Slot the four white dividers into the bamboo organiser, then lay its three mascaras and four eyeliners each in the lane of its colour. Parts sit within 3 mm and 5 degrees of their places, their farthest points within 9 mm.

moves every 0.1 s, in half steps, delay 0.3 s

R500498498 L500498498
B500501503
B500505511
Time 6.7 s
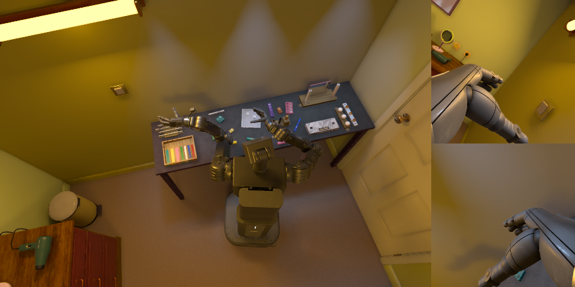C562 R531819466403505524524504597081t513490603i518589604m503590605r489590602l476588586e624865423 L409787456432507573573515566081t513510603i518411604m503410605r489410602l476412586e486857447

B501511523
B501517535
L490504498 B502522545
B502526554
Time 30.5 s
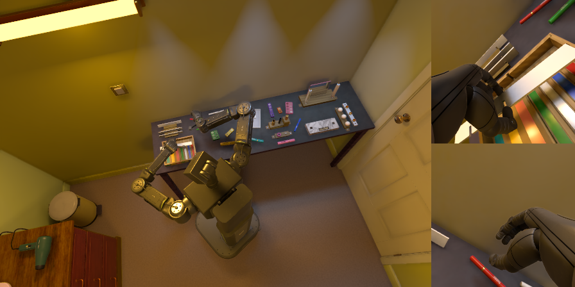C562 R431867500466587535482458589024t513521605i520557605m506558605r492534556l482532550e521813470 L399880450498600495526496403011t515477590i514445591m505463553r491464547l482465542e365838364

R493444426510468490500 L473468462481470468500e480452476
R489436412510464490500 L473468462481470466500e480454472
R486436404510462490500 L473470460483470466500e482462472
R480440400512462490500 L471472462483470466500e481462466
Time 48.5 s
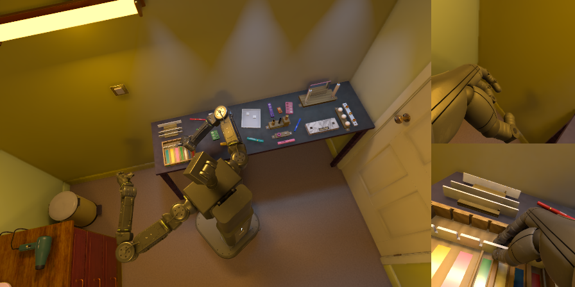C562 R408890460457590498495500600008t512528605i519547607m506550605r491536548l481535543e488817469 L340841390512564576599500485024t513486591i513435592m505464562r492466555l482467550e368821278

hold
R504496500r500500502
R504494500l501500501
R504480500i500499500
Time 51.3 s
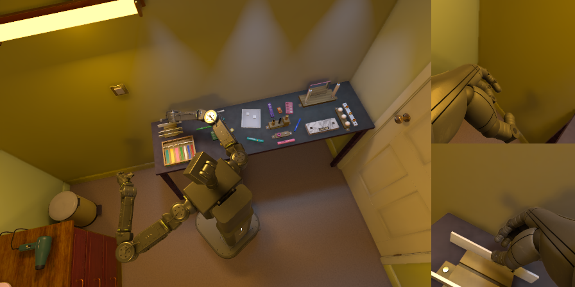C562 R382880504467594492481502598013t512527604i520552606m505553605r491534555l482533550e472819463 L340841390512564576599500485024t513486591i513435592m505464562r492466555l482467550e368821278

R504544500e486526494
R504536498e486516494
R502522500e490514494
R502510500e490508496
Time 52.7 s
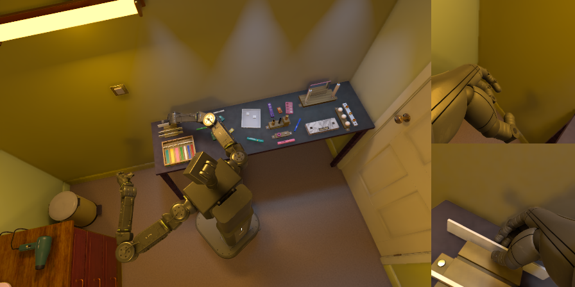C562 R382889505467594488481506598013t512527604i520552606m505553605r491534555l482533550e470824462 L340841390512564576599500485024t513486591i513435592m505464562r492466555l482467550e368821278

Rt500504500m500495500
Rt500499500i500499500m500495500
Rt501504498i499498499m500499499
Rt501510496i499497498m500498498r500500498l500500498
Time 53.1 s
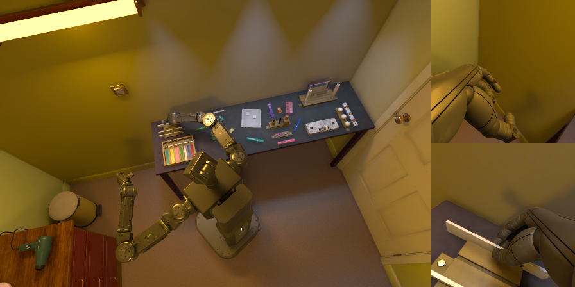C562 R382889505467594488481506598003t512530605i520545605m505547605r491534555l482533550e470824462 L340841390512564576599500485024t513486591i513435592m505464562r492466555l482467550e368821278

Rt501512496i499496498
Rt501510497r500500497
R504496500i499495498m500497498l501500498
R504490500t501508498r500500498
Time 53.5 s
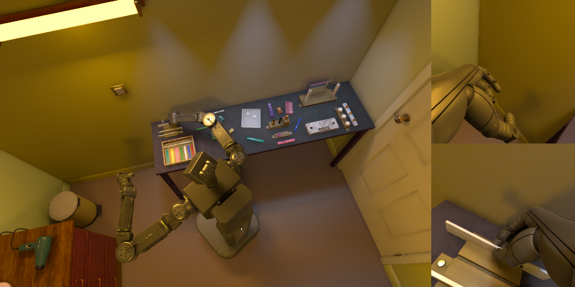C562 R382889505467594488481506598001t513531604i520544605m505545605r492534555l482533549e470824462 L340841390512564576599500485024t513486591i513435592m505464562r492466555l482467550e368821278

R502478500r500500498l501501498
R502462498
R504450494500498500500r500500498l500500498
R506444488500494500500
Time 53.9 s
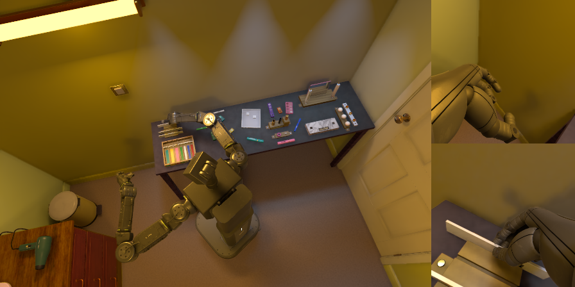C562 R382889505467594488481506598000t513532604i520544605m506545605r492534552l483533547e470823462 L340841390512564576599500485024t513486591i513435592m505464562r492466555l482467550e368821278

R512450474500482500500r500500498l500500498
R519462456502468500500
R527478436502450500500
R531490423502438500500r500501499l500501499e564484525
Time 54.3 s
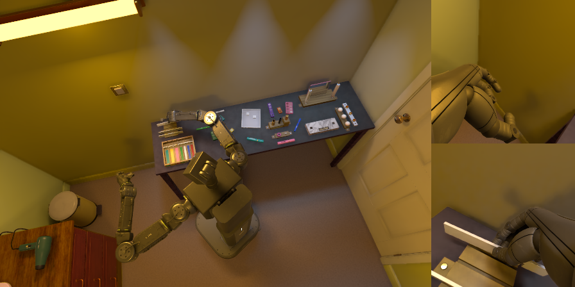C562 R382882504467594488480506598000t513532604i520544605m506545605r492534550l482533545e472820463 L340841390512564576599500485024t513486591i513435592m505464562r492466555l482467550e368821278

R533496413502428500500e564486521
R533498409502424502500
R533500409502424502500
R533498409502424502500r500501499l500501500
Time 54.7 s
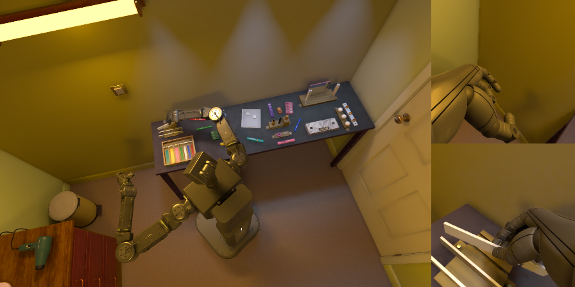C562 R386878495471594482458504591000t513532604i520544605m506545605r492534549l482534544e481816467 L340841390512564576599500485024t513486591i513435592m505464562r492466555l482467550e368821278

R533498409502422502500
R534498407500422502500
R534498407500422502500
R534498407500422504500
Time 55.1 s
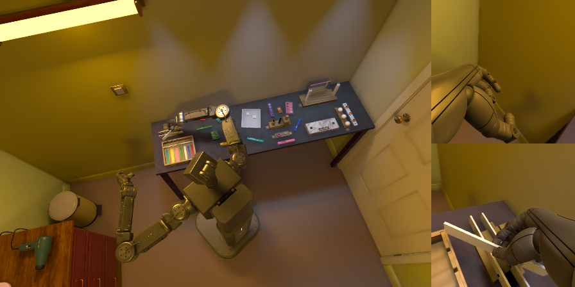C562 R391877480480594474425503566000t513532604i520544605m506545605r492535548l482534543e490815470 L340841390512564576599500485024t513486591i513435592m505464562r492466555l482467550e368821278

R534498407500422504500e514530504
R532498407500424504500
R529500416500434504500
R525506428498446502500
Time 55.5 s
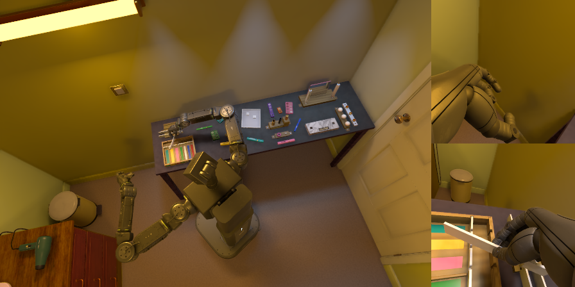C562 R397877465492595469404502528000t513532604i520544605m506545605r492535547l482535543e496819471 L340841390512564576599500485024t513486591i513435592m505464562r492466555l482467550e368821278

R519510450498462502500
R513514468498478500500
R508512484
hold
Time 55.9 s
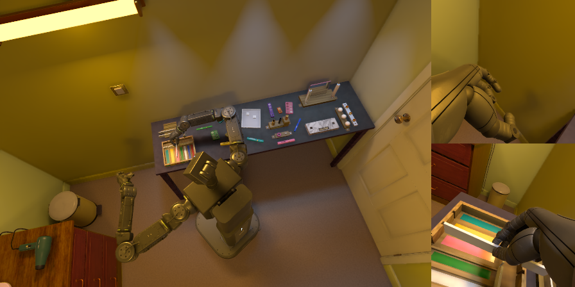C562 R402877451503595468400500491000t513532604i520544605m506545605r492535547l482535543e497823471 L340841390512564576599500485024t513486591i513435592m505464562r492466555l482467550e368821278

R502502498
R502500500
hold
hold
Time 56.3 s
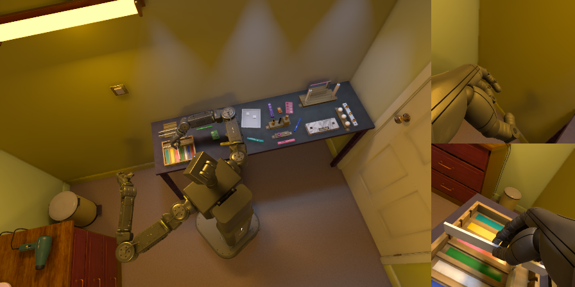C562 R403880447506595468402499481000t513532604i520544605m506545605r492535547l482535543e496826471 L340841390512564576599500485024t513486591i513435592m505464562r492466555l482467550e368821278

R500500500504502494500
R498502498506504486500
R496504498508504480500
R496504498510506478500
R498504498510504486500
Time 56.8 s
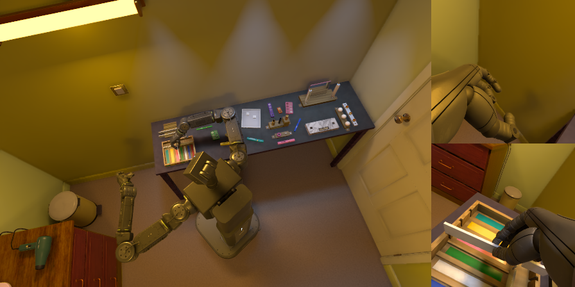C562 R403880448507595469402501482000t513532604i520544605m506545605r492535547l482535543e496826471 L340841390512564576599500485024t513486591i513435592m505464562r492466555l482467550e368821278

R500506498510504494500
R502506498508504500500
R502504498506508502500
R502504498502510502500
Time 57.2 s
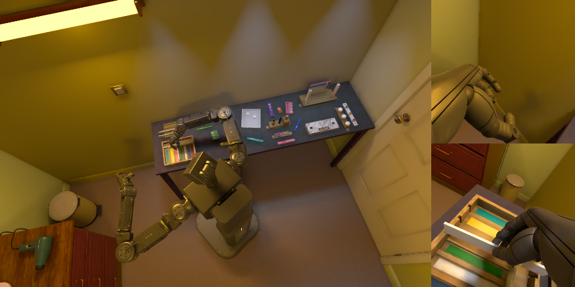C562 R402881448516595473402512485000t513532604i520544605m506545605r492535547l482535543e491822470 L340841390512564576599500485024t513486591i513435592m505464562r492466555l482467550e368821278

R502504498500510504500
R506504498496504508500e512504504
R508504498494500514500
R510504498492496518500
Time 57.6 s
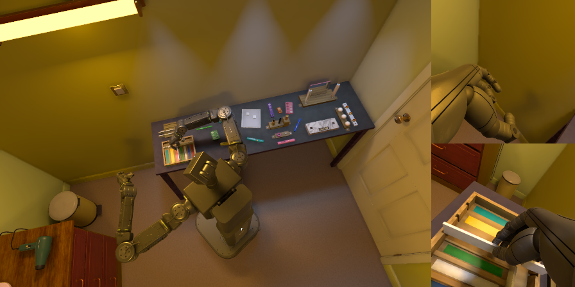C562 R402882447514596476401512489000t512532604i520544605m506545605r492535547l482535543e491821470 L340841390512564576599500485024t513486591i513435592m505464562r492466555l482467550e368821278

R508504498490494518500
R508502498488492518500t503509497m499497499r499501499
R508504498490494518500
R508504498492496512500
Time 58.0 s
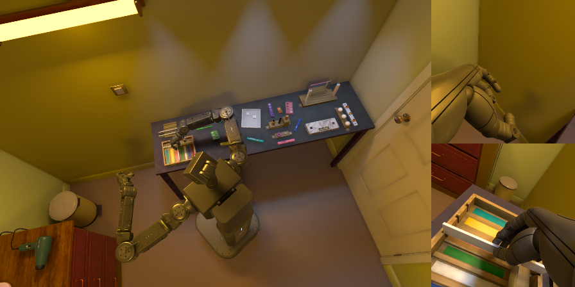C562 R403883447507596472401504489000t512532604i520544605m506546605r492535547l482535543e494822471 L340841390512564576599500485024t513486591i513435592m505464562r492466555l482467550e368821278

R508504498494500506500
R508504498
R508504498496502496500
R504502498498500492500
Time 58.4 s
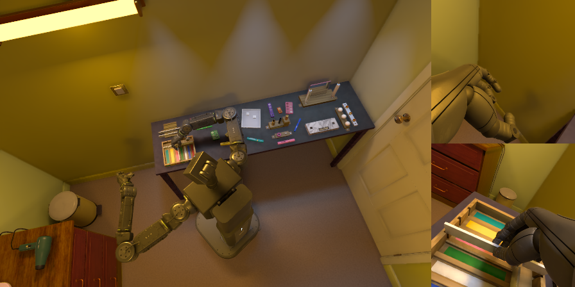C562 R403883447500594467401495486000t512532604i520544605m505546605r491536547l482535543e498827471 L340841390512564576599500485024t513486591i513435592m505464562r492466555l482467550e368821278

R498502498500500486500
R494502496502498484500
R494502496504498484500
R496506498502498492500
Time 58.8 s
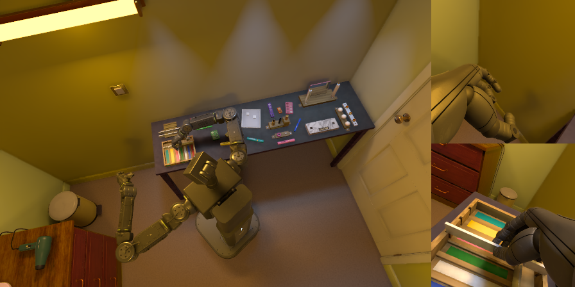C562 R404883447503594465401498487000t513533604i521544605m505546605r491536547l482535543e498827471 L340841390512564576599500485024t513486591i513435592m505464562r492466555l482467550e368821278

R502510498502500500500
hold
R504508500
hold
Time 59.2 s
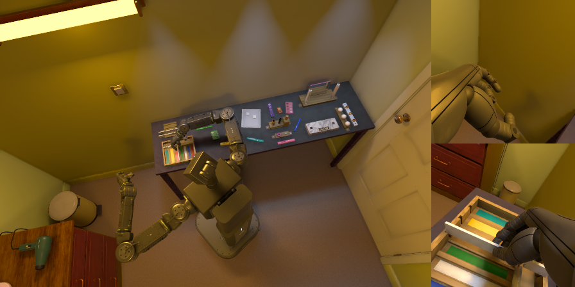C562 R403884447509594467401504486000t513532604i521544605m505545605r491536547l482535543e495826471 L340841390512564576599500485024t513486591i513435592m505464562r492466555l482467550e368821278

hold
hold
hold
Rt501514495i497492497m500494498r500500501
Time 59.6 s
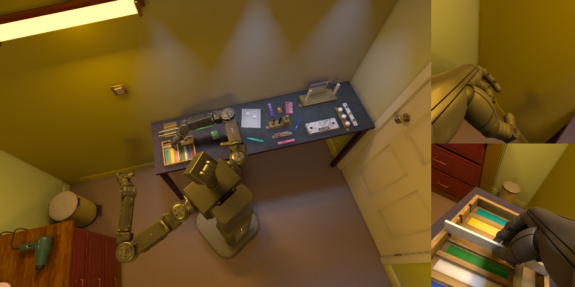C562 R403884447507594467401503486000t514532604i521544605m505545605r491536547l482535543e495827471 L340841390512564576599500485024t513486591i513435592m505464562r492466555l482467550e368821278

Rt502521490i496488495m499491495
R504500500t502522490m499490495
R502496500i497487495r500500499
R502488500i499487494
R502482500
R502480500
R504482498
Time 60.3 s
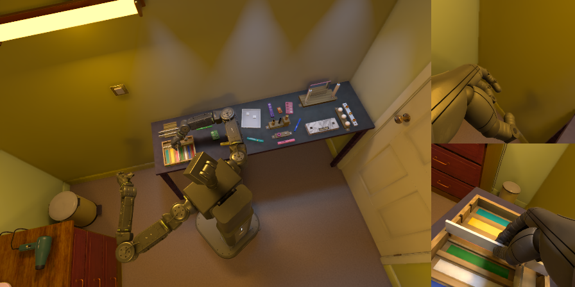C562 R403884447508594467401503486000t513533604i516544606m504545605r491536547l482535543e495827471 L340841390512564576599500485024t513486591i513435592m505464562r492466555l482467550e368821278

R502490498t502523489i493490495
hold
hold
Ri498487494
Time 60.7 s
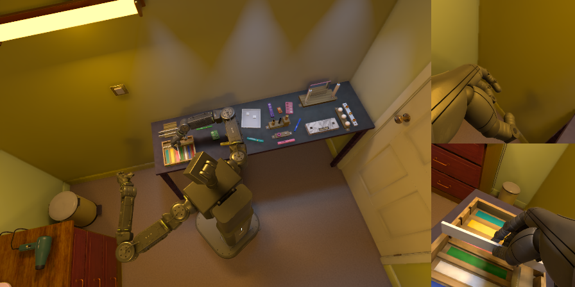C562 R403882447508594467401503486000t513532604i523542605m504545605r491536547l482535543e496826471 L340841390512564576599500485024t513486591i513435592m505464562r492466555l482467550e368821278

hold
Rt502521491i498486494
Rt501517493i495490496m501492496
Rt502515494i495491496m501493496
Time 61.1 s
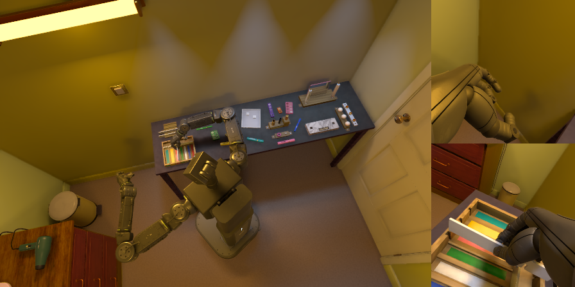C562 R403882447508594467401503486000t513534604i521544605m504545605r491536547l482535543e496826471 L340841390512564576599500485024t513486591i513435592m505464562r492466555l482467550e368821278

Rt502513495i497492497m500494497
Rt502511496i498493497
Rt502510496m499495497
hold
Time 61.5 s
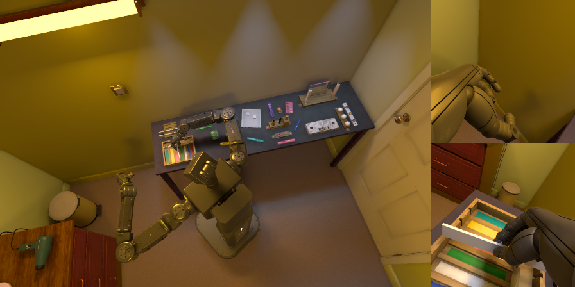C562 R403882447508594467401503486000t512533604i520544605m506545605r491536547l482535543e496826471 L340841390512564576599500485024t513486591i513435592m505464562r492466555l482467550e368821278

Rt502509497m500495498
Ri499494498m500496498
hold
R502498498502502500500i499495498e496492500
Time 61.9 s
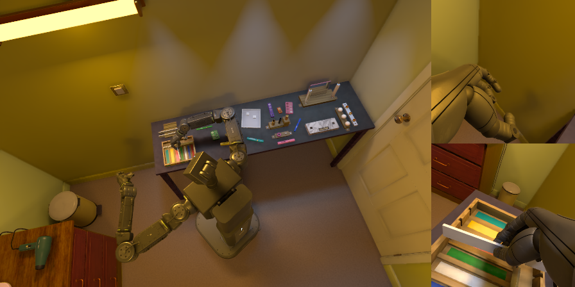C562 R403882447508594467401503486000t512532604i520543605m505546605r491536547l482535543e496826471 L340841390512564576599500485024t513486591i513435592m505464562r492466555l482467550e368821278

R502498498504506500500t502509497e494486500
R500498498508510500500e494480500
R500500498508512498500
R500502496510508500500
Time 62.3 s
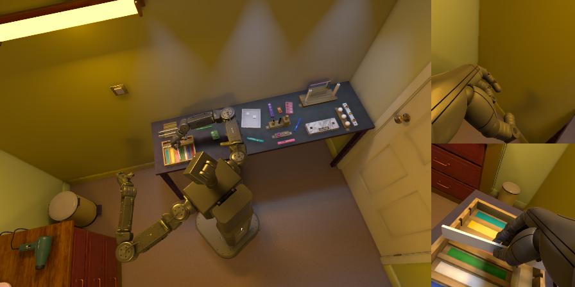C562 R403882447508594467401503487000t512532604i520543605m505546605r491536547l482535543e495825471 L340841390512564576599500485024t513486591i513435592m505464562r492466555l482467550e368821278

R502506496510506500500
R502506496508506502500
R502506498504508502500
R502504500502510504500
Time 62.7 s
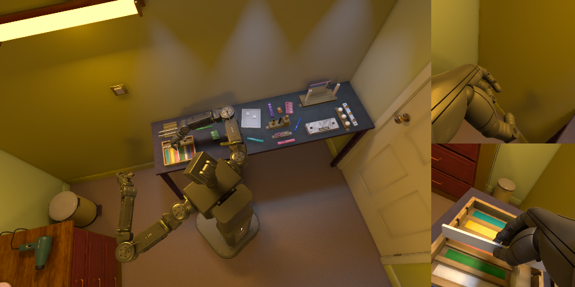C562 R403882447506595471400504492000t512532604i520543605m505546605r491536547l482535543e495822471 L340841390512564576599500485024t513486591i513435592m505464562r492466555l482467550e368821278

R502502498500510504500
R504502498498504508500
R506504498494500512500
R508504498490496518500t503508498
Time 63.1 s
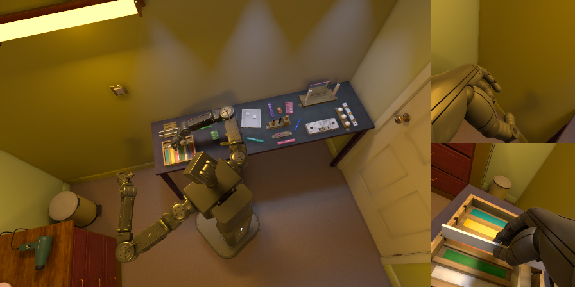C562 R403883447504596474400503496000t512532604i520543605m505546605r491536547l482535543e495821471 L340841390512564576599500485024t513486591i513435592m505464562r492466555l482467550e368821278

R510504498490494518500
R510504498490492520500
R508504498490494518500
R508504498492496512500
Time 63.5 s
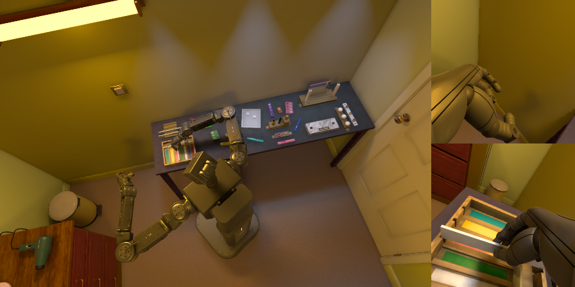C562 R403884446497595470400496497000t511532604i520543605m505546605r491536547l482535543e499824471 L340841390512564576599500485024t513486591i513435592m505464562r492466555l482467550e368821278

R508504498494500506500t504509497i498494498
R508504498496500500500
R506502498496502496500
R504502496498500492500
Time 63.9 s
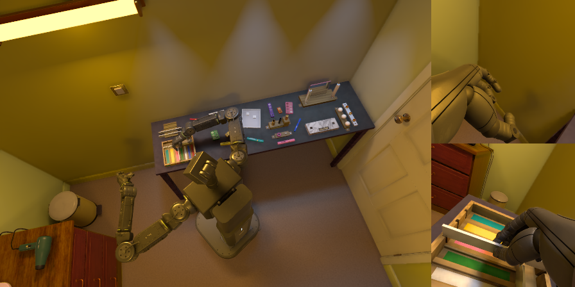C562 R404884446490593466401488495000t512532604i520543605m505546605r491536547l482535543e503828471 L340841390512564576599500485024t513486591i513435592m505464562r492466555l482467550e368821278

R498502496502500488500e474484500
R496502496502498484500
R494502496504498482500
R498506496502500490500
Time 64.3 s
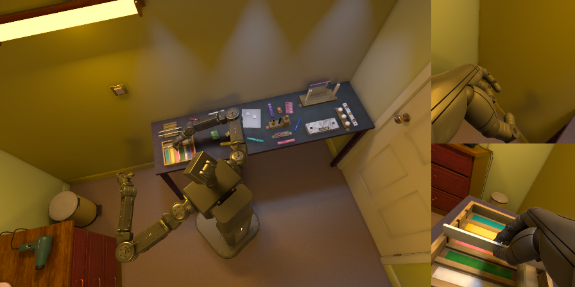C562 R404884446492593464401489495000t512533604i520544606m505546605r491536547l482535543e502828471 L340841390512564576599500485024t513486591i513435592m505464562r492466555l482467550e368821278

R502510498500500498500
R504510498500500504500
hold
hold
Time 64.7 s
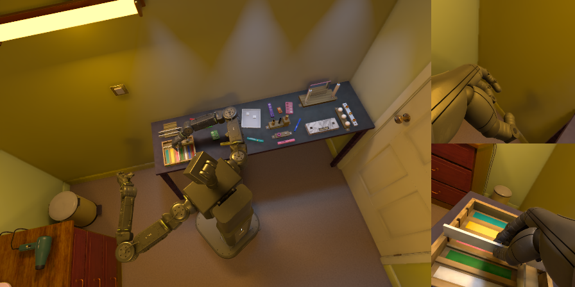C562 R403884446499594465400496494000t512532604i520543606m505545605r491536547l482535543e499826471 L340841390512564576599500485024t513486591i513435592m505464562r492466555l482467550e368820278

hold
hold
R502498500
hold
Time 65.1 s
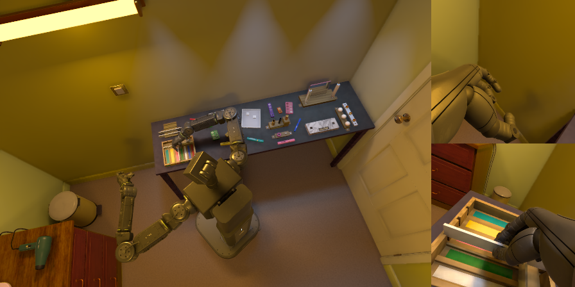C562 R403885446497594465400495494000t513532604i520543606m505545605r491536547l482535543e499827471 L340841390512564576599500485024t513486591i513435592m505464562r492466555l482467550e368820278

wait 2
R502500498t501505498i499496498m500498499
Rt500501500i500499500m500499500
Rt500499500i500501500m500501500
Rt500499500i500502500m500502500
Rt500498500i500502500m500503500
Rt500498500i500503500m500503500
Rt500495500i500507500m500504500r500500501l500499502
R502498500t500497500r500499503
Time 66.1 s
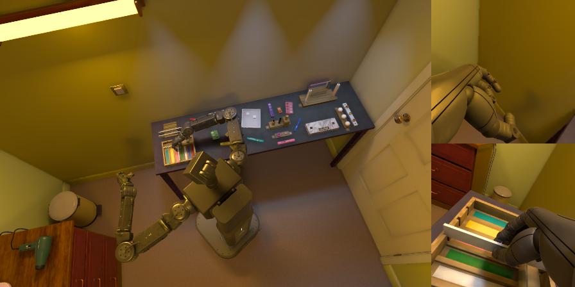C562 R403886446497594465400495494003t512530604i520545606m505547605r491536547l482535543e499827471 L340841390512564576599500485024t513486591i513435592m505464562r492466555l482467550e368820278

Rm500503500r501497504l501498505
Rr500499505l500500503
Rl500500503
R502500500500496500500r500500503l500500501
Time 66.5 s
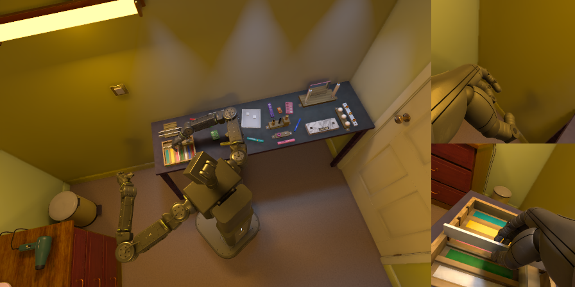C562 R403886446497594465400495494012t512526605i520551606m505551605r491535549l481534545e499827471 L340841390512564576599500485024t513486591i513435592m505464562r492466555l482467550e368820278

R502498502500492498500r500500502l500500501
R500494504502484496500r500500502l500500501
R500488506502480496500r500500502
R500490506502480496500
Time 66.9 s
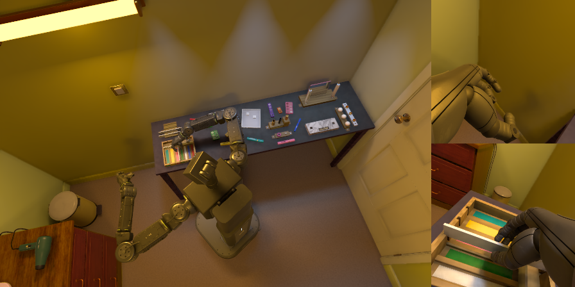C562 R403886446498594465400495493014t512526605i520552606m505552605r492534553l482534548e499827471 L340841390512564576599500485024t513486591i513435592m505464562r492466555l482467550e368820278

R500492504502486496500
R502496502502492498500l501499501
R502496500
hold
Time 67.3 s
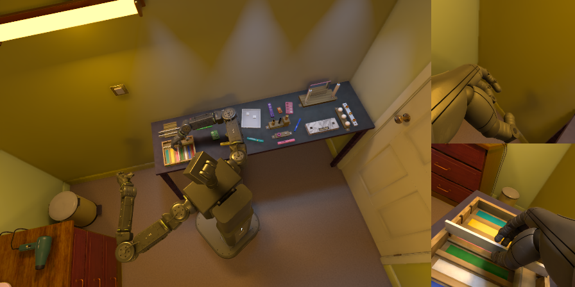C562 R403884447503594466401498483014t512526605i520552606m505552605r492534555l481534549e497828471 L340841390512564576599500485024t513486591i513435592m505464562r492466555l482467550e368820278

hold
hold
Rt500505500i500495500m500496500
Ri500494500m500495500
Rt500505500i500494500
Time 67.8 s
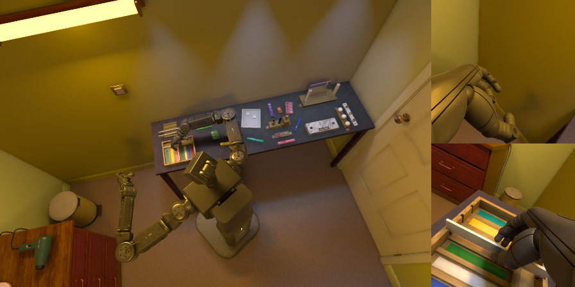C562 R403884447505594467402498481014t512526605i520552606m505552605r492534556l482533550e496828471 L340841390512564576599500485024t513486591i513435592m505464562r492466555l482467550e368820278

Rt500505500i500493500m500495500
Rt500505500m500495500
Rt500502500i500497499m500495500
Rt500504498i499496498m500499499
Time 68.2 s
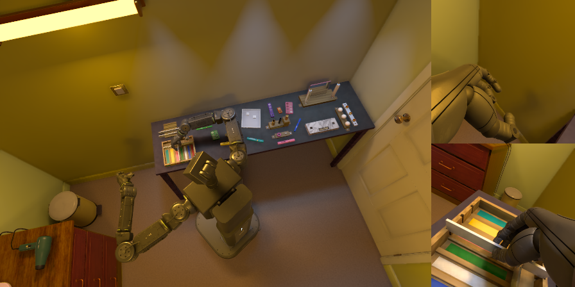C562 R403884447505594467402498481004t513531605i520546606m505548605r492534556l482533550e496828471 L340841390512564576599500485024t513486591i513435592m505464562r492466555l482467550e368820278

Rt501513495i498492497m500496497r500500498l500500499
Rt502520491i497490496m499493495l500500498
Rt503522490i497488495m499492495r500500497l501500498
Rt503521491l501500498
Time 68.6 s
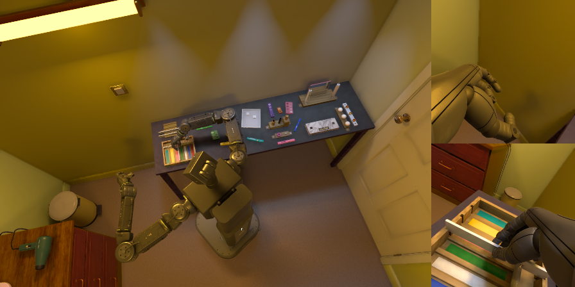C562 R403884447505594467402498481001t512531605i520544606m505545605r492534556l482533550e496828471 L340841390512564576599500485024t513486591i513435592m505464562r492466555l482467550e368820278

Rm500492496r500500498l501500498
Rr500500498l500500498
Rr500500498l500500498
hold
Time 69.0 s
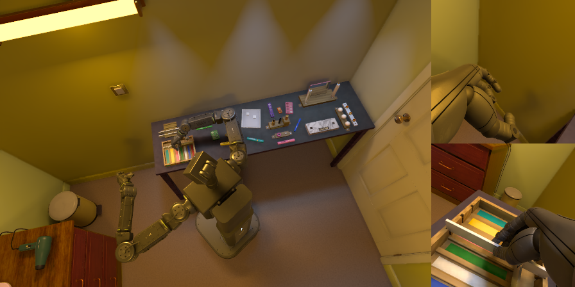C562 R403884447505594467402498481000t513533604i522544606m505545604r492534553l483533547e496828471 L340841390512564576599500485024t513486591i513435592m505464562r492466555l482467550e368820278

Rr500500498l500500498
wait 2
R502506498r500501498l500501499
R502514498500500498500
R502520500
R502526500500500496500
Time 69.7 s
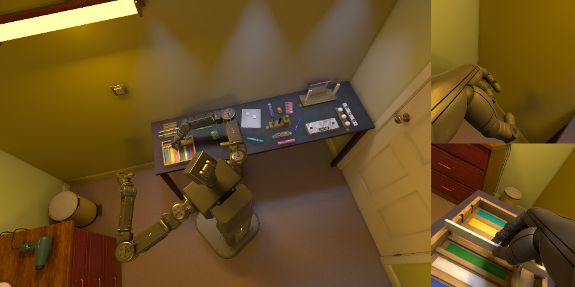C562 R403884447505594467402498481000t513533604i522543606m506544604r492533549l482533544e496828471 L340841390512564576599500485024t513486591i513435592m505464562r492466555l482467550e368820278

R502528498
R502528498500498496500t503521491r499501499l500501499
R504524498
hold
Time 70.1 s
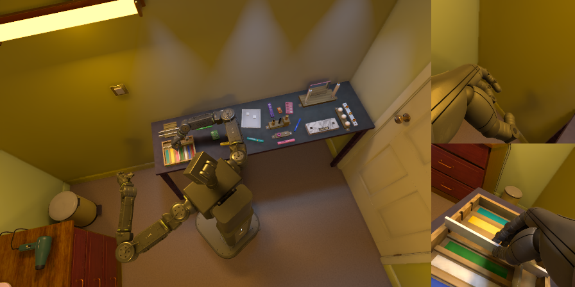C562 R403886448506594467402500482000t513533604i522543606m506544604r492534548l482534543e496829471 L340841390512564576599500485024t513486591i513435592m505464562r492466555l482467550e368820278

hold
hold
hold
R502500500500500500500
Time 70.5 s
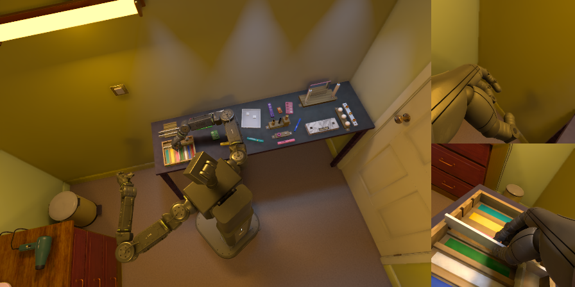C562 R403889448507594467402501481000t514533604i522543606m506544604r491535547l482535543e495831470 L340841390512564576599500485024t513486591i513435592m505464562r492466555l482467550e368820278

Ri495488495m498494497r500501500
hold
R502500500 L502498500
hold
Ri493487494
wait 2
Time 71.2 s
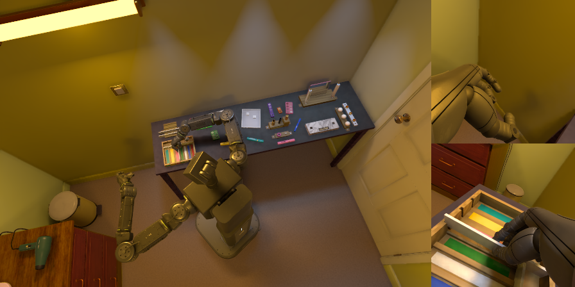C562 R403888448507594467402501481000t514532604i523543606m504544604r491536547l482535543e495831470 L340841390512564576599500485024t513486591i513435592m505464562r492466555l482467550e368820278

R502500500
Rt501510497i497494498m500497499
Rt501500500i501500500m500501500
Rt500499500i501501500
Rt500498500i501502500m500502500
Rt500498500i500503500m500502500
Rt500497500i500504500m500503500
Rt499496499i499507499m500505500r500499503l500499501
Rt499497499l500498505
